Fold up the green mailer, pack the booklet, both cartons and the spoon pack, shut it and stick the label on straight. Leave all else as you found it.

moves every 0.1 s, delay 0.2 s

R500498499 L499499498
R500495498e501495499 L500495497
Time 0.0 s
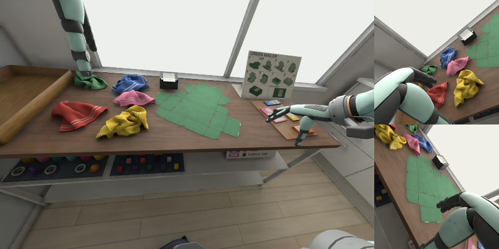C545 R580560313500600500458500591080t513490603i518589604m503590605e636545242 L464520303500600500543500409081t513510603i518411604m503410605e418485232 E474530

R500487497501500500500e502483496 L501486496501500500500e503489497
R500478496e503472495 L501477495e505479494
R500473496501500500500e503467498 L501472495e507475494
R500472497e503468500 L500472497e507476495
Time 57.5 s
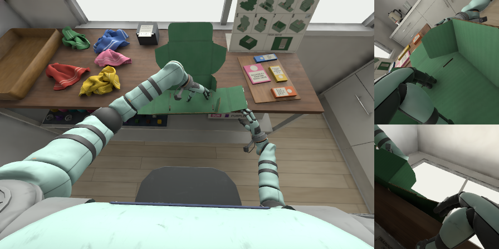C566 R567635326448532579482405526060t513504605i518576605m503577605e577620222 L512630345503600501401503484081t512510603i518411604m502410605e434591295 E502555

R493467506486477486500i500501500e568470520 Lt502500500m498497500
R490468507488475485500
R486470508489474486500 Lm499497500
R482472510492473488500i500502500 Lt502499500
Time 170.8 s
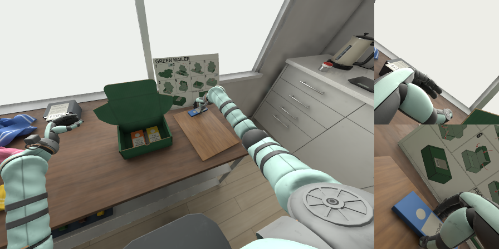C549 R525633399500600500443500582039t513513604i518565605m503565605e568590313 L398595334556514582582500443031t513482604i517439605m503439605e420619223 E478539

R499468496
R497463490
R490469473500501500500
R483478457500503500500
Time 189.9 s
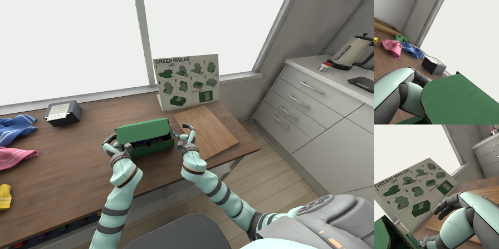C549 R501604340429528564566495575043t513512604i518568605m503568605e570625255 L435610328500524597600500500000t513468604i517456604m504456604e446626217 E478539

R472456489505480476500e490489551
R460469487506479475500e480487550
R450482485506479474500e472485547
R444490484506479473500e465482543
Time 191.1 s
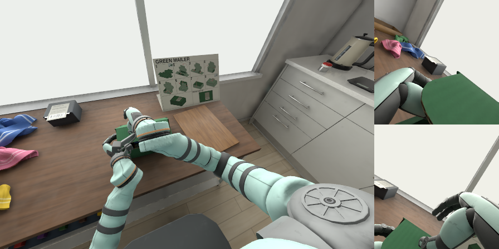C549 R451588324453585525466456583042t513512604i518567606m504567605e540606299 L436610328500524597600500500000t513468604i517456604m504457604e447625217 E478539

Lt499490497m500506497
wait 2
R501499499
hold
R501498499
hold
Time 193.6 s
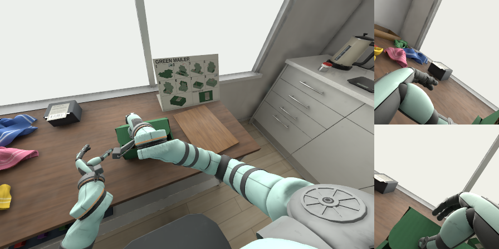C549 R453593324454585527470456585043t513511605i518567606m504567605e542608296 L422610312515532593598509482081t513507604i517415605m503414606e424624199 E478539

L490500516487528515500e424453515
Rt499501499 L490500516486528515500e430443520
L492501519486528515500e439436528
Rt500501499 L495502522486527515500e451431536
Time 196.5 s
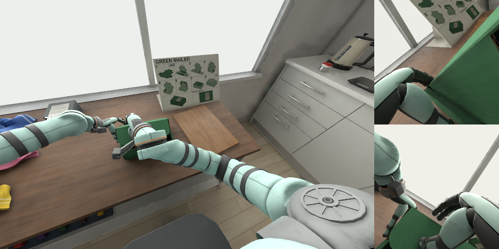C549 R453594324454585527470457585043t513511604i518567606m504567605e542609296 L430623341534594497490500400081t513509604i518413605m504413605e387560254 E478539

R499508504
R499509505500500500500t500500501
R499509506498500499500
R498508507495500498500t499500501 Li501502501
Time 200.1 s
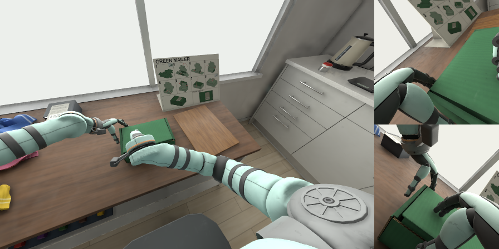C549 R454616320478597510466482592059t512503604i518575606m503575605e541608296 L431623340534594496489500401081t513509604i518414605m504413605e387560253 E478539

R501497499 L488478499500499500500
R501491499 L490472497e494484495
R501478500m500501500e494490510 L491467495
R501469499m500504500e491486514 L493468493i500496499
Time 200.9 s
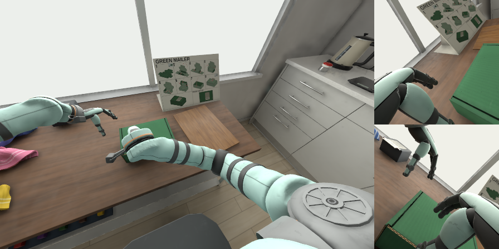C549 R454608320478597510466482592059t512503604i518575606m503574605e538604299 L423606338534594497491500400081t513509604i518413605m504413605e382549248 E478539

L501498499
hold
hold
R502498499
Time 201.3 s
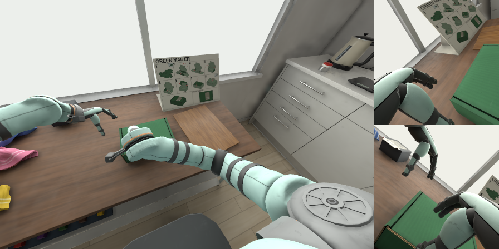C549 R454608320478597510466482593059t512503604i518575606m503575605e538604299 L423606338534594497491500400081t513509604i518413605m504413605e382549248 E478539

hold
hold
hold
B500504500
B500517500
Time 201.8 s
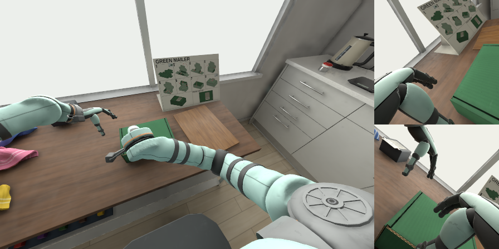C549 R454608319478597510466482593059t512503604i518575606m503575605e538604299 L423606338534594497491500400081t513509604i518413605m504413605e382549248 E478539

B500532500
B500540500
B500540500
B500531500
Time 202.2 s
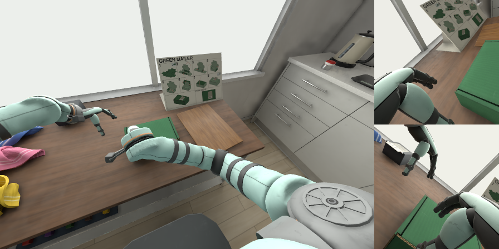C549 R453608319478597510466482593059t512503604i518575606m503575605e536604299 L422606338534594497491500400081t513509604i518413605m504413605e381549247 E478539

B500515500
hold
hold
hold
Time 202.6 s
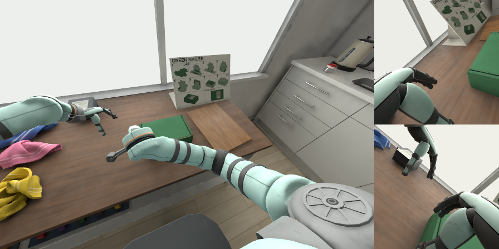C549 R456608320478597511466482593059t512503604i518575606m503575605e540604300 L424606339534594497491500400081t513509604i518413605m504413605e384549249 E478539

hold
hold
hold
hold
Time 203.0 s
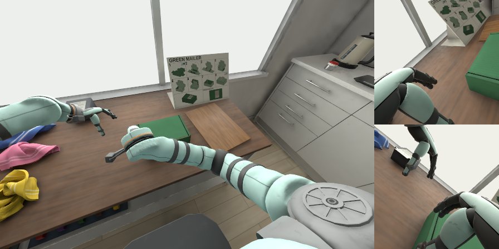C549 R454608320478597510466482592059t512503604i518575606m503575605e538604299 L423606338534594497491500400081t513509604i518413605m504413605e383549248 E478539

hold
E507499
E530496
E562492
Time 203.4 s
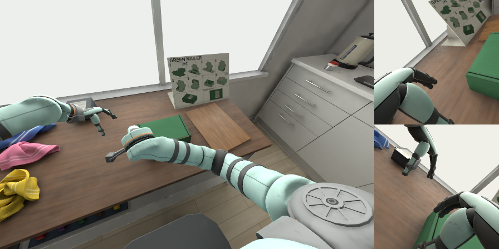C549 R455608320478597511467482593059t512503604i518575606m503575605e538604299 L423606339534594497490500400081t513509604i518413605m504413605e382549249 E479539

E592488
E608486
E605486
E583489
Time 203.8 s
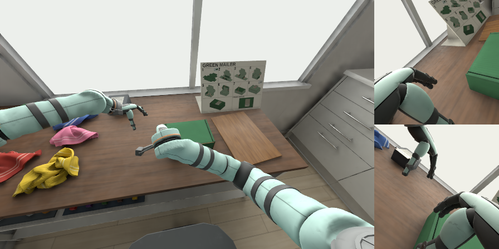C547 R487608329483597517499482598059t512503604i518575606m503575605e559605282 L463606357531594486459500409081t513509604i518413605m504413605e395550285 E498536

E549494
hold
hold
hold
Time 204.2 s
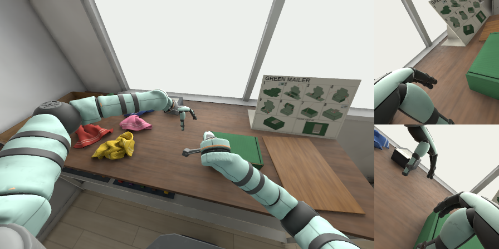C545 R515609328488597521526482595059t512503604i518575606m503575605e571606264 L500607362526594478435500424081t513509604i518413605m504413605e415551312 E514534

hold
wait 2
R514497500503494500500t500505500i500498499m500496500 L499496471509500504500t500494501i500504501m500503500
R527496502505488500500t500506500i500496499m500495500 L498495443518500508500t500488501i500509501m500509500e478479490
R532494501506486500500t500506500i500496500m500495500 L498493440520501508500t500486500i500511500m500511499
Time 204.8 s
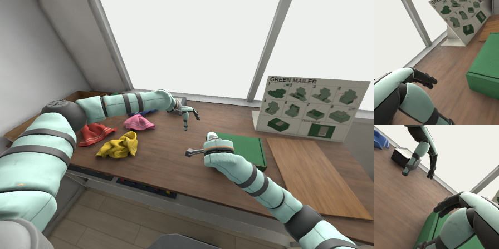C545 R518609328488597522523481595058t512504604i518575605m503574605e576605262 L501607357523596483435502424081t513508604i518414605m504413605e413547311 E515534

R532494502507486500500t500505500i500494500m500495500 L496493454518500506500t500489500i500510500m500511500
R532495504507486500500t500505500i500494500m500495500 L492495480515499504500t500490499i500509499m500512500
R531496504506485500500t500505500i500495500m500495500 L488497507511498502500t500488500i500511500m500512500
R531496504506485500500t500504500i500495500m500495500 L484499531507498500500t500488500i500511500m500512500
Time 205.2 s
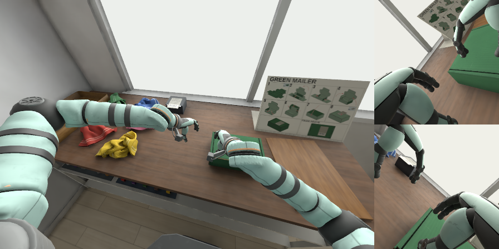C544 R531607331483594529502471596044t512511604i518568605m503568605e597599257 L498605341514598510434517427054t513493605i518427606m504427605e405546308 E515534

R531496503506486500500t500504500i500495500m500495500 L481499549504497499500t500495500i500510500m500505500
R531496503506486500500t500504500i500495500m500495500 L480499556503497498500t500497500i500505500m500505500
R531495503506486501500i500496500m500495500 L480499558504497497500t500501500i500501500m500501500e505499503
R531495503506486501500t500504500i500496500m500495500e528470483 L479499559504496497500t500496499i500503499m500502499e511498507
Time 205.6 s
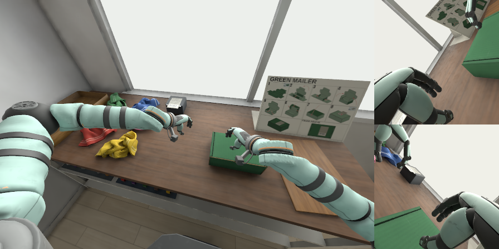C545 R543606332477592532484464592035t512515604i518563605m503563605e613590247 L491605356514597517437522426034t513483604i518438606m504437605e403547306 E515534

R531496503506485500500i500496500m500495500 L479499559504496497500t500499500i500502500m500502500
R531496503506485500500t500504500i500496500m500495500 L480500558504496497500t500498500i500502500m500501500
R530495502506486501500t500504500i500496500m500495500 L480500556505496497500t500494499i500505499m500502500
R530495503506488500500t500504500i500496500m500495500e509474496 L483499545508495496500t500499500i500501500m500501500
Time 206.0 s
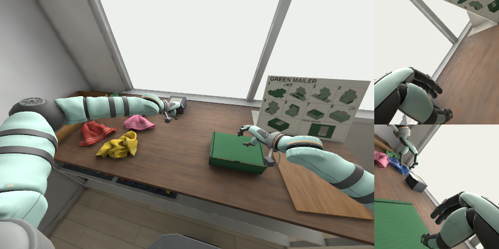C545 R556604334470589535464456582026t512519604i518558605m503557605e624575241 L482606383517596523442529424029t513482604i518441605m504439605e409546310 E515534

R529495504506489500500t500504500i500496500m500495500 L486500533510493495500i500499500
R523495503505488500500t500504500i500496500m500495500 L490507519511493495500
R520496502505489500500t500504500i500496500m500495500 L493510507514493494500
R519497501505490500500t500504500i500496500m500495500 L492509502516492493500i500499500
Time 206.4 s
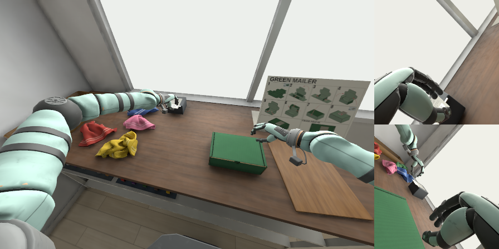C545 R570603336463586536450449570016t513523604i518553605m503551605e625573238 L475607401521592534450540423026t513480604i518442605m504440605e413555311 E515534

R521496502505489500500t500504500i500496500m500495500 L491510499519490491500
R525496503505488500500t500504500i500495500m500495500 L492512495523488489500
R521497502504490500500t500504500i500495500 L489514494524486488500
R510497500502495500500t500504500i500495500 L487515495523486489500
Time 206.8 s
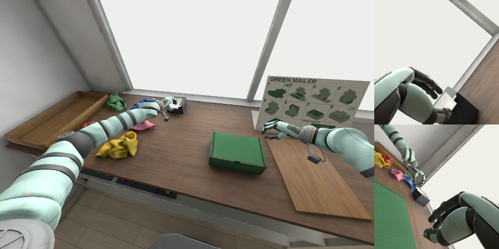C545 R579602338457583536439444556006t513528604i518549605m503545605e622580239 L473611402525577558464563431028t513481604i518440605m504440605e412589299 E515534

Rt500505500i500495500 L488515498522487491500
Rt500505500 L493516506518491494500
Rt500505500 L501516508512495496500
R499499500t500503499i499497499m500499500 L505508504507498497500
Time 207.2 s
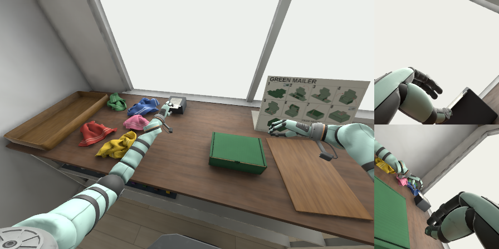C545 R583601338454582535436442550000t513533605i518543606m503542605e621581241 L468617404522548585487588454028t513481604i518440605m504440605e441613285 E515534

Rt501507498i499494498m500497499 L502501500
Rt500503499i499497499m500499500
Rt501504499i500497499m500499499
Rt501503499
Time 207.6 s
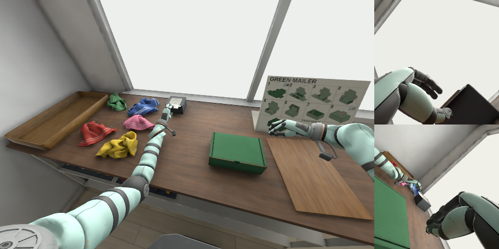C545 R583601338454582535436442551000t512534605i518542605m503541605e621581241 L469620405522542588489591459028t513481604i518440605m504440605e449612286 E515534

hold
R498499500t501504499 L499498500
L498498499
hold
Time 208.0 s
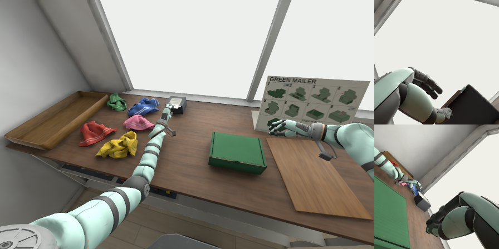C545 R583601339454582535436442551000t512534605i518542605m503541605e621581241 L469620406521542588490591459028t513481604i518440605m504440605e450611286 E515534

hold
L499498499
Rt501503499
hold
hold
Rt501504499
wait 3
Rt500503499i500498499
hold
hold
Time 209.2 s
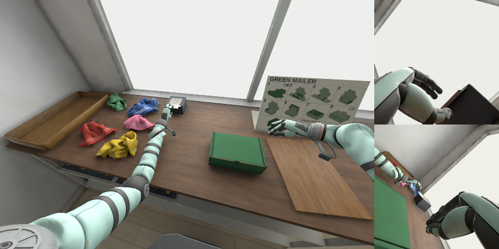C545 R583601339454582535436442551000t512534605i518542605m503541605e621581241 L469620406521542588490591459028t513481604i518440605m504440605e449612286 E515534

Rt501504498i499497499 L501498505500499500500m500501500
L503499512t500496500i500504500m500504500
Rt501504499 L504499514500499500500
L503498513t500496500i500504500m500504500
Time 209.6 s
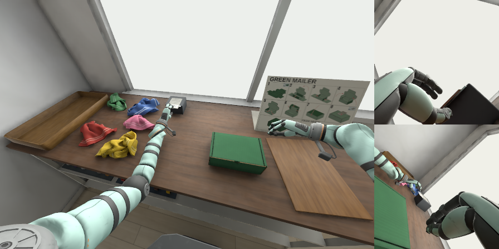C545 R583601339454582535436442551000t512535604i518543606m503541605e621581241 L470620408521542588490591459028t513481604i518440605m504441605e451609290 E515534

L502497508t500496500i500505500m500504500
Rt501503499 L500497503m500504500
L499498500t500497500i500505500m500504500
Ri500497499 Lt500497500i500505500m500505500
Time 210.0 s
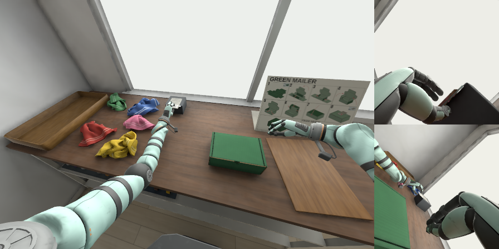C545 R583602339454582535436442551000t512535604i518542606m503541605e621581241 L471620413520542588490591459017t513476604i518446605m504446605e452603295 E515534

Lt500496500i500505500m500505500
Li500505500m500505500
Lt499496500i500505500m500505500
L499497498t499496500i500505500m500505500
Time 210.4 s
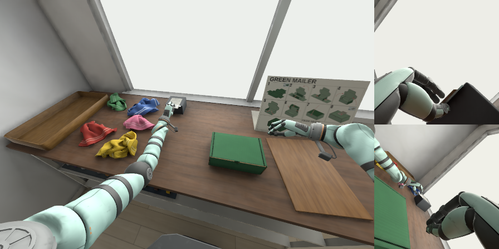C545 R583601339454582535436442551000t512535604i518542606m503541605e621581241 L471620413520542588490591459007t513471604i518452605m504452605e452603295 E515534

L499494499499500500500t500496500i500505500m500505500
L499489500497500500500t500496500
L499486501496500501500t501497499i500503499m500500499
L500485502495500501500t501492497i499505498m500501499
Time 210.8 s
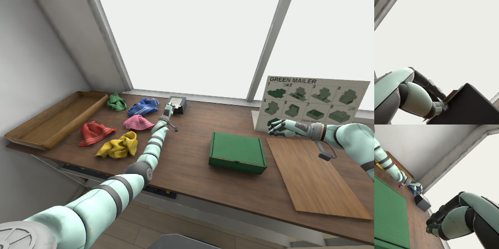C545 R583601339454582535436442551000t512535604i518542606m503541605e621581241 L471618413520543588490590458000t513469605i518457606m504457606e452604295 E515534

L500482504495500501500t501487494i499508496m500503497
Rt501504499i499496499 L501478506495500501500t501488495
L502476508494500502500t501488496i499509497m500505498
L502473510494500502500t501489496
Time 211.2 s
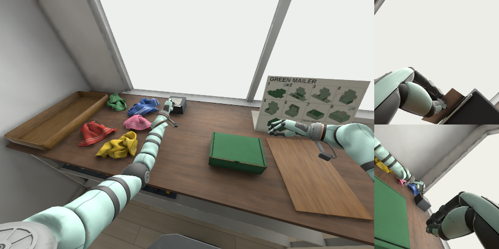C545 R583601339454582535436442551000t512535604i518542606m503541605e621581241 L472611416519551584489586450000t513466603i518458605m503457604e448603296 E515534

Rt501503499i500498499 L502467510493501501500
L501466505491501502500m501504498e458463524
L502474483492502502500e452476510
L507484459494505502500
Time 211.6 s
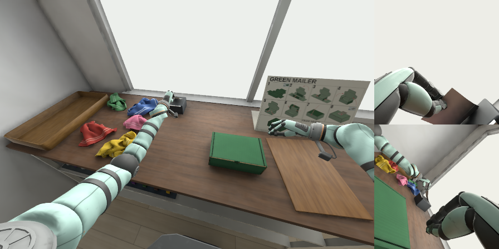C545 R583601339454582535436442551000t512534605i518541605m503541605e621581241 L473600420518559579487581443000t512467604i517459605m503458605e433592304 E515534

Rt501504498 L512491444496508501500
L514494438497510501500
L514495436498510501500e467506479
L514495437498509500500e472505480
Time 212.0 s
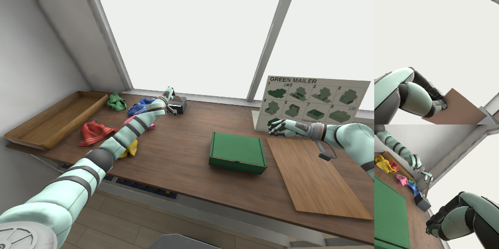C545 R583601339454582535436442551000t512533604i518540605m503541605e621581241 L478594398523566571479575437000t512467604i517459605m504458605e414593297 E515534

L514494437498509500500
Rt500504499i500501500 L515494437498509501500
L519494441499507500500
L523495445501506500500
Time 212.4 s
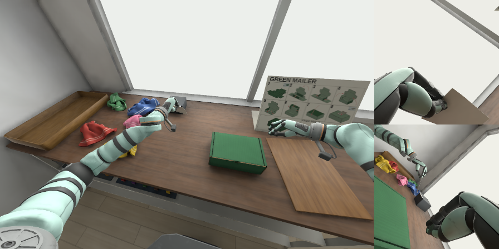C545 R583601339454582535436442551000t512533604i518540605m503541605e621581241 L484593373530568567471573438000t512467604i517459605m504458605e403596288 E515534

L528495450503504499500e513520489
L534496456504501498500e526525491
Rt501503499 L541497462505499498500
Ri501501500 L546498466506497498500
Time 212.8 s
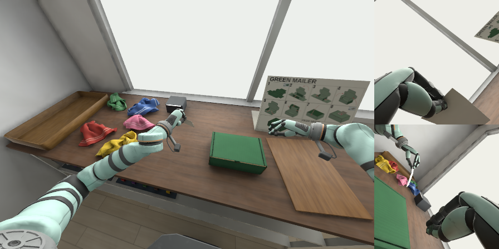C545 R583601339454582535436442551000t511533604i518540605m503541605e621581241 L498592348535566566468575442000t512467604i517459605m504458605e409606282 E515534

L552499472508495497500e560528487
L556500477509493496500e564520487
Ri500501500 L560501480510491495500e566513487
L562501482511490495500e567505488
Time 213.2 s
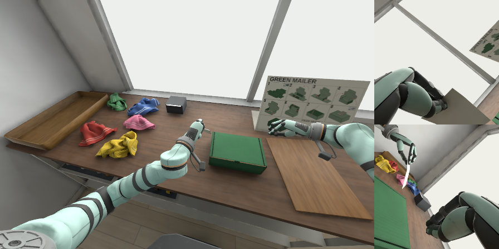C545 R583601339454582535436442551000t512533604i518540605m503541605e621581241 L517592337532559574474581447000t512467604i517459605m504458605e435618277 E515534

L563501482511491495500e566497489
L559503483510492495500e559487498
L543510487508494497500e540483507
L524516492505497498500e522487509
